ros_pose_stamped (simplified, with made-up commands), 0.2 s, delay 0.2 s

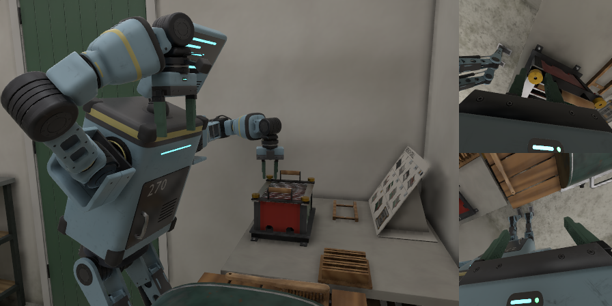R 325 -266 442, 0 0 -100, 0 -100 0, 110. L 299 472 161, -1 0 -100, 94 35 -1, 36. Base. Camera 772 -968 532, -41 90 -18, 91 41 -2
right_pose: {position: {x: 0.3252, y: -0.2663, z: 0.4417}, orientation: {x: -1.000, y: 0.000, z: -0.002, w: 0.000}}
right_gripper: {position: 0.1100}
left_pose: {position: {x: 0.2993, y: 0.4718, z: 0.1612}, orientation: {x: -0.568, y: -0.823, z: 0.002, w: 0.002}}
left_gripper: {position: 0.0362}
base: {forward: 0.0000, left: 0.0000, turn_left: 0.000}

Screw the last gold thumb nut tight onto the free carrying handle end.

right_pose: {position: {x: 0.3252, y: -0.2664, z: 0.4416}, orientation: {x: -1.000, y: 0.000, z: -0.002, w: 0.000}}
left_pose: {position: {x: 0.2987, y: 0.4723, z: 0.1614}, orientation: {x: -0.384, y: -0.923, z: -0.002, w: 0.001}}
left_gripper: {position: 0.0002}
